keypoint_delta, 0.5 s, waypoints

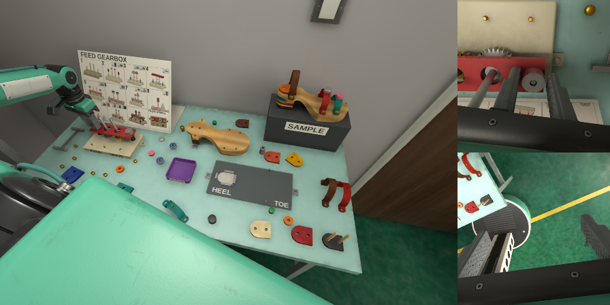R 569 137 130, 0 100 0, 89 0 -46, 110. L -538 583 596, 0 100 0, -93 0 37, 32. Base. Head 27 52. Camera 660, 0 79 61, 100 0 0

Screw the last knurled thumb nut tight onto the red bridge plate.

R500500500 L500500501518500494483500505 B500500500 E500500
